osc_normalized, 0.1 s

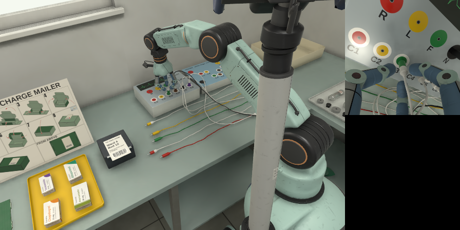R 624 75 122, 1 -15 -99, 10 -98 15, 24, tips 0 -20 147, 17 10 147, -17 10 147. Base. Camera -252 528 785, 67 -36 -65, -52 -85 -6

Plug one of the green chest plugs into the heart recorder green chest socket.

[0.005, -0.003, 0.009, 0.000, 0.000, 0.000, 0.81, 0.000, 0.000, 0.000, 0.000, 0.000, 0.000, 0.000, 0.000, 0.000, 0.000, 0.000, 0.000]
